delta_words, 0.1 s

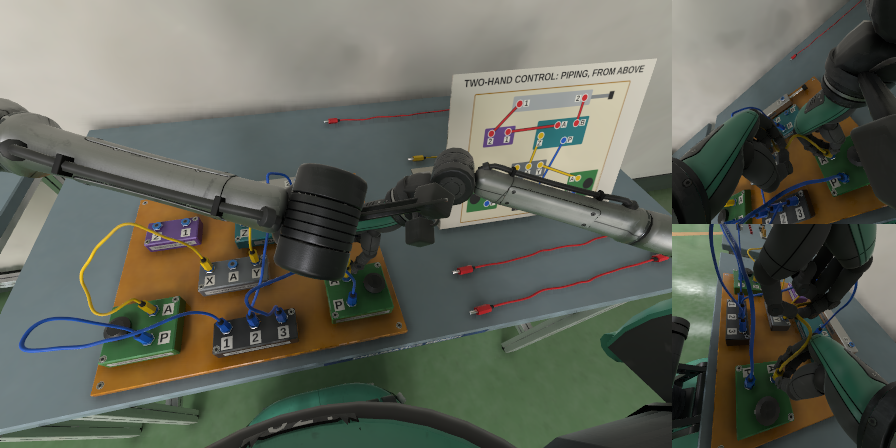R 31 435 227, -8 95 -29, -92 3 38, 0, tips 14 39 124, 24 59 126, 6 49 123, -10 43 56, -22 42 51. L -18 353 220, 0 100 0, 24 0 -97, 0, tips 17 -39 106, 19 -51 108, 7 -45 63, -10 -43 56, -22 -42 51. Base. Head -11 49. Camera 1316, 2 81 59, 100 -2 0

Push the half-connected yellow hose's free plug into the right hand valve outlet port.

R right 1 down 9 tipaway 0t506515495i497486495m500498499r500500500l501500500 L right 0t501493497i501506496m500501501r499500500l501501501
